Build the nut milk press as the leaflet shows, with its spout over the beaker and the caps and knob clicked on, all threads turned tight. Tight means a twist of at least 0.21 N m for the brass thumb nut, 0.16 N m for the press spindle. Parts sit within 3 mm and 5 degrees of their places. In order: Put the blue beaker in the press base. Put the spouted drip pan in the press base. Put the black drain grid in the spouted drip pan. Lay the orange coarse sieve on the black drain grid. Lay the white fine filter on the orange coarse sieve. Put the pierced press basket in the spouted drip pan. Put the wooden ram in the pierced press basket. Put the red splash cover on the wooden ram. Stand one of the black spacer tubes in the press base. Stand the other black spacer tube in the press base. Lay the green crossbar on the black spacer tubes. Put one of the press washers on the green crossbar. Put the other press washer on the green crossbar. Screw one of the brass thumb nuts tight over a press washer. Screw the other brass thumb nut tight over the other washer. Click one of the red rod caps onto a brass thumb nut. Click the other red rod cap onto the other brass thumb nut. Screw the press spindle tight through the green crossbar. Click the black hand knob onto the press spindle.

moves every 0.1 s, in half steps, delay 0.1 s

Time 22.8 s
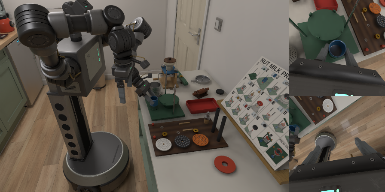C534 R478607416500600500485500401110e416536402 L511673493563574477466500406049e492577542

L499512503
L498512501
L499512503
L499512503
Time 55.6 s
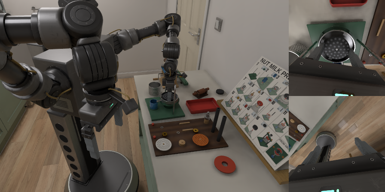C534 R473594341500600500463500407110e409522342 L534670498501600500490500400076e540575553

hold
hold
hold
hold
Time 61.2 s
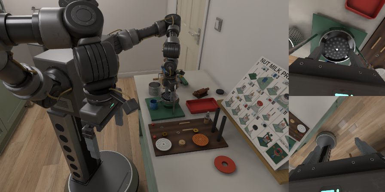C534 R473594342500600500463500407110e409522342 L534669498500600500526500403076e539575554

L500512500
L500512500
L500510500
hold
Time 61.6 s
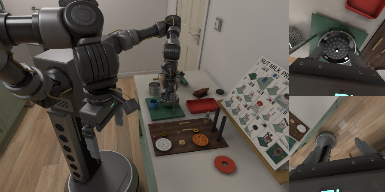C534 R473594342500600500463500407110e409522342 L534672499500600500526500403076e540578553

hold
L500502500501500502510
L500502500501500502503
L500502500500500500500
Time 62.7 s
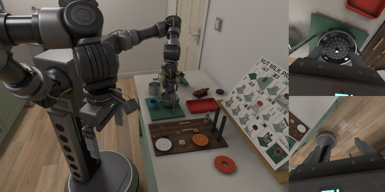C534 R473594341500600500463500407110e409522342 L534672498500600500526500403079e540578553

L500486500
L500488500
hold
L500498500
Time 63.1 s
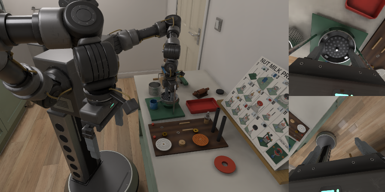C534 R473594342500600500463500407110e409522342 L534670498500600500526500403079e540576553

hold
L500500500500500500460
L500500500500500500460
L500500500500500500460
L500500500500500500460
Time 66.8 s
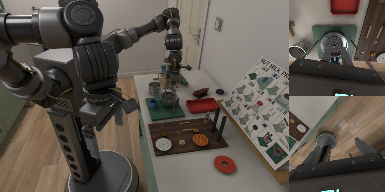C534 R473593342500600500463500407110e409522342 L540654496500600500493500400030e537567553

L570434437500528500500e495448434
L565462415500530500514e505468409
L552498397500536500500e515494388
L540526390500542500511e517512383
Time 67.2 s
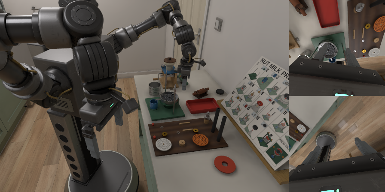C534 R473593342500600500463500407110e409522342 L554643480499600500470500405057e537555536

L528546389500542500500
L522558389499538498507
L517562394499532498500
L517564392499530498507
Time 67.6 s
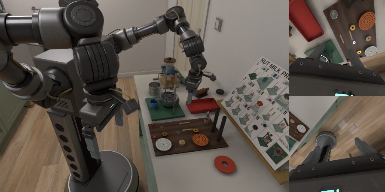C534 R473594341500600500463500407110e409522342 L559651461499600500448500414075e539559519

L517564392499530498500
L516566390499530498507
L517566392499530498500
L516564396499528498505
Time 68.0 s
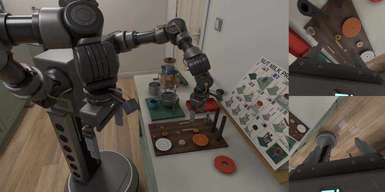C534 R473594341500600500463500407110e409522342 L563663440499600500432500426089e538569495

L514554413499524498500
L510542433499518498500
L505522464
L502510486
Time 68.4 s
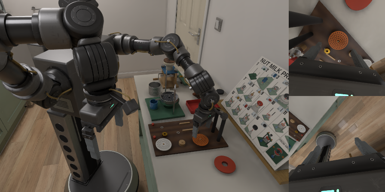C534 R473594341500600500463500407110e409522342 L566673425500600500422500438094e531581475

L503502501500500500500
hold
L500500500
hold
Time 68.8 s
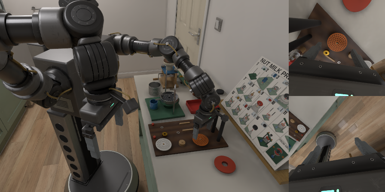C534 R473594342500600500463500407110e409522342 L566673424500600500422500438094e529583472

hold
L498522501
L498546501e505544496
L499558498e503556496
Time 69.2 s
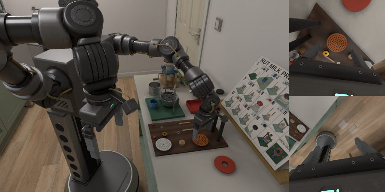C534 R473594342500600500463500407110e409522342 L566676424500600500422500438094e529583472

Re500500500 L501550497e500548496
L500532500499500498500
L500512500
hold
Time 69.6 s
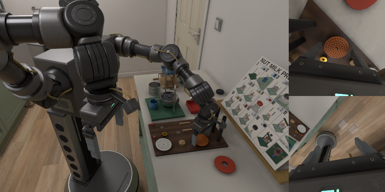C534 R473594341500600500463500407110e409522342 L566684424500600500422500438094e530593471

hold
hold
L500500500500500500479
hold
hold
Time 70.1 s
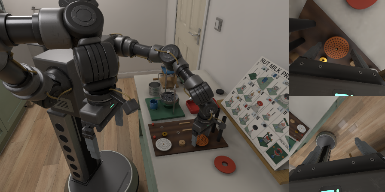C534 R473594341500600500463500407110e409522342 L566684423500600500422500438087e530593471

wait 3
L500500500500500500496
hold
hold
L498472505
L499444516
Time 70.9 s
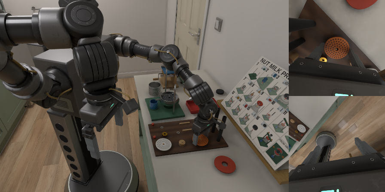C534 R473594341500600500463500407110e409522342 L566684424501600500422500438076e529593471

L497428548500502500500
L492430584501504502500
L492434606501506502500
L491436611499508503500
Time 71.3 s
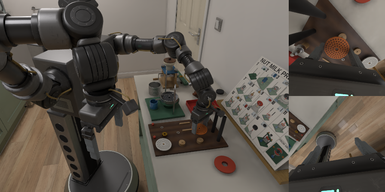C534 R473594341500600500463500407110e409522342 L564670436501600500420501440076e537578489

L490438612501508502500
L487440611501508502500
L487442611501508502500
L484446614501508502500
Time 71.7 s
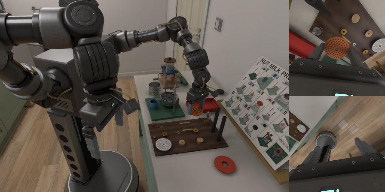C534 R473594341500600500463500407110e409522342 L562659455501600499417500444076e541569507

L482452618501506502500
L475460619500506500500
L468470618501506502500
L461480617501506502500e478480615
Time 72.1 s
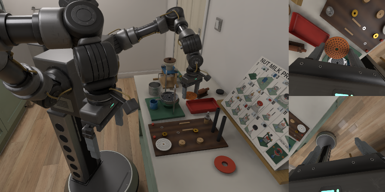C534 R473594342500600500463500407110e409522342 L558651477501600499415500448076e540562530

L449500609503508501500
L436522598503510501500
L423550566501510502500
L419566535501508502500
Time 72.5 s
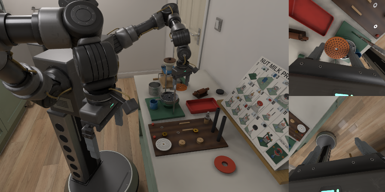C534 R473594342500600500463500407110e409522342 L547652497501600500412501453076e536561552

L429566505
L446552490500504500500
L470530488
L487512495
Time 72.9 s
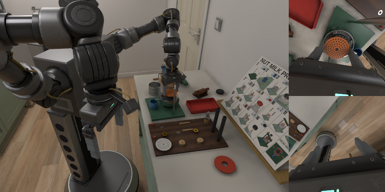C534 R473594341500600500463500407110e409522342 L535663498500600500410500456076e537568554

hold
hold
hold
L500502500
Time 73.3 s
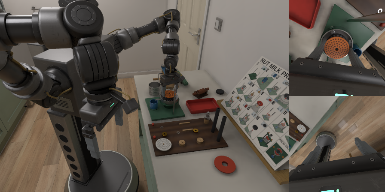C534 R473594342500600500463500407110e409522342 L534664498500600500410500456076e538569553

L500506500
L500510500501500502500
L501512502e502502495
L501514502
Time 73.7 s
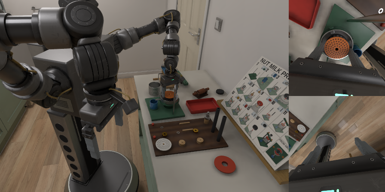C534 R473594342500600500463500407110e409522342 L534665498500600500410500456076e538570553

L500514500
L499512498
L500512500
L500512500
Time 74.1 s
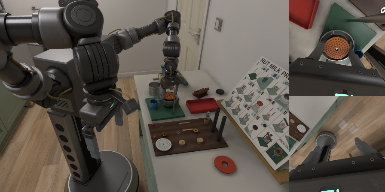C534 R473594341500600500463500407110e409522342 L534668498500600500410500456076e539571552

L500512500
L500510500
hold
hold
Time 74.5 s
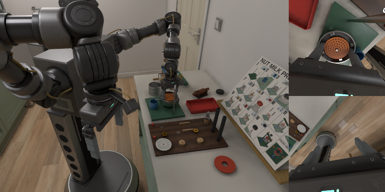C534 R473594342500600500463500407110e409522342 L534670498500600500410500456076e539572552

L500502500500500500510
L500502500500500500504
hold
hold
hold
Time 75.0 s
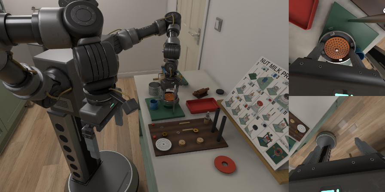C534 R473594342500600500463500407110e409522342 L534670498500600500410500456080e539573552

hold
hold
L500474500
L496448497
L476424483500504500500
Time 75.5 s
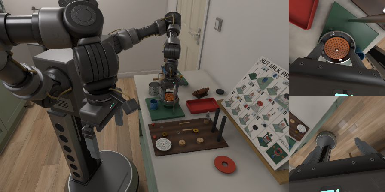C534 R473594342500600500463500407110e409522342 L534669498500600500410500456080e539572552

L453418467500506500500e485434469
L437416448500508500500e485424450
L434424437500510500504e486426434
L442448417501510502500e493446408
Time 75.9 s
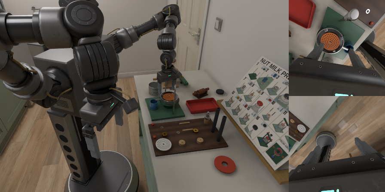C534 R473594342500600500463500407110e409522342 L527654493500600500409500459080e536560548

L454474400501510502505e501468386
L470506388501512502500e505494373
L484526384500514500500
L493540385500514500500
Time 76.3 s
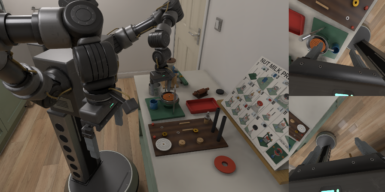C534 R473594342500600500463500407110e409522342 L518647475500600500406500465086e536552527

L497546388498514501504
L502550390498512501500
L504554389497510499500
L504554389497510499500e480540394
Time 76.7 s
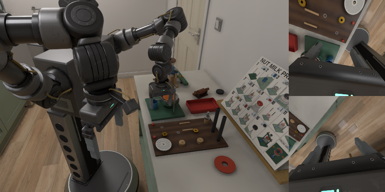C534 R473594342500600500463500407110e409522342 L517657450499600501403500475090e536562499

L504554389497510499503e475544399
L504552389499510498500e470546401
L503552396499510498500e467550409
L504544411499508498500e464538422
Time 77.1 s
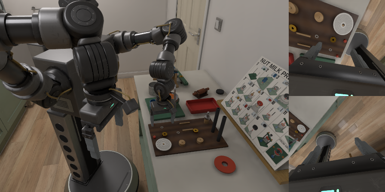C534 R473594341500600500463500407110e409522342 L518666431499600500402500481093e533568484

L505532433497506499500
L505516464
L503506488
hold
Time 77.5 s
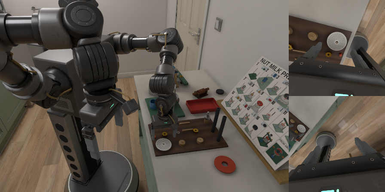C534 R473594341500600500463500407110e409522342 L519673417500600500401500485093e527574471

hold
hold
L502524499500502500500
L502548499
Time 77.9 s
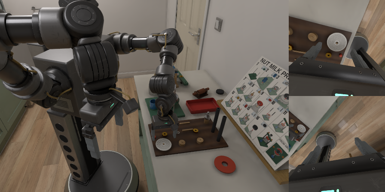C534 R473594342500600500463500407110e409522342 L519673417500600500401500485093e527574471

L500558500
L501548502
L501530502
L500516500
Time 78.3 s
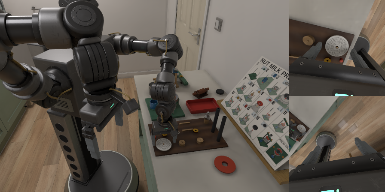C534 R473594341500600500463500407110e409522342 L519683417500600500401500486093e528582469

hold
hold
hold
L501500502500500500480
hold
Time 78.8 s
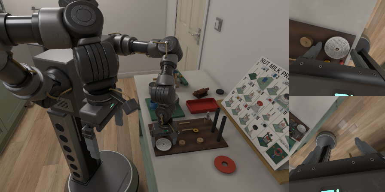C534 R473594341500600500463500407110e409522342 L519684417500600500401500486093e527583469

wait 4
L500500500500500500495
hold
hold
L498474501
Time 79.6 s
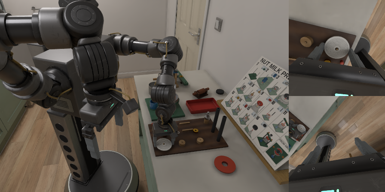C534 R473594341500600500463500407110e409522342 L519684417500600500401500486077e527583469

L498444501
L500412500
L500396500
L500384500502502499500
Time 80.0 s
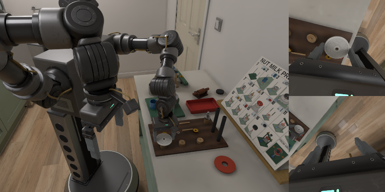C534 R473594341500600500463500407110e409522342 L519673417500600499401500486077e527576471

L500386500
L498406501
L498430501501502502500
L499464503
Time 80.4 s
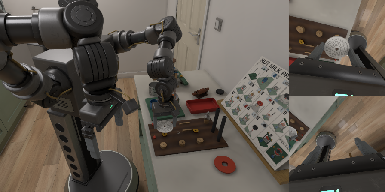C534 R473594341500600500463500407110e409522342 L519651417500600500401500487077e524560475

hold
hold
L502500499
hold
B500500504
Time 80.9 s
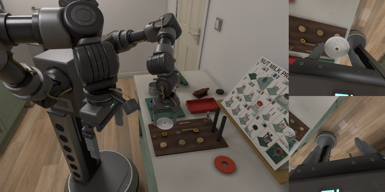C534 R473594341500600500463500407110e409522342 L519650417500600500401500488077e524559475

B500500516
L500500500 B500500534
R504500505 L502500504 B500500551
B500500564
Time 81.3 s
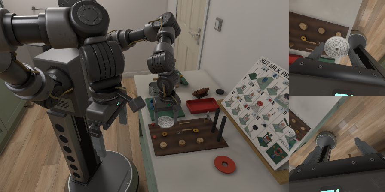C534 R480594345500600500469500405110e420522343 L522650423500600501402500482077e523559484

R505498506 L503500507 B500500569
B500500569
B500500564
B500500555
